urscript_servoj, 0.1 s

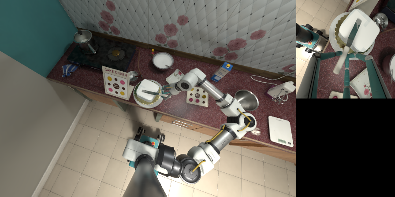R joints 98 41 -81 108 -78 78 -112, 476 10 166, 3 38 -93, 100 -2 2, 11, tips 0 -19 199, 4 8 198, -2 8 198. Torso joints 281. Base. Camera 114 14 959, 34 12 -93, 32 -95 0
servoj([1.7128, 0.7210, -1.4162, 1.8789, -1.3593, 1.3690, -1.9632])
rq_move(239)
set_thumb([0.000, -0.019, 0.199])
set_index([0.004, 0.008, 0.198])
set_middle([-0.002, 0.008, 0.198])
set_torso([0.281])
set_base([0.000, 0.000, 0.0000])

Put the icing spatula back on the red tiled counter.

servoj([1.7335, 0.8057, -1.3744, 1.8199, -1.2964, 1.4508, -2.0888])
rq_move(148)
set_thumb([0.000, 0.028, 0.176])
set_index([-0.044, -0.025, 0.162])
set_middle([0.044, -0.025, 0.162])
set_base([0.000, 0.000, 0.0006])
